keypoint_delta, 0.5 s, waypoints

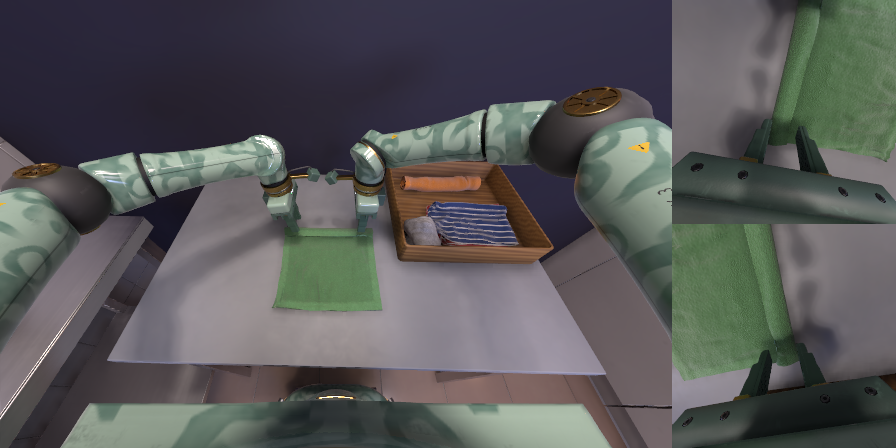R 68 479 382, -3 100 -4, 0 4 100, 36. L -110 480 382, 17 99 -4, 0 -4 -100, 34. Base. Head 0 52. Camera 1338, 0 79 62, 100 0 0

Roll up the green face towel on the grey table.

R498517512500498487500503495 L499517512499496486499501495 B500500500 E501500
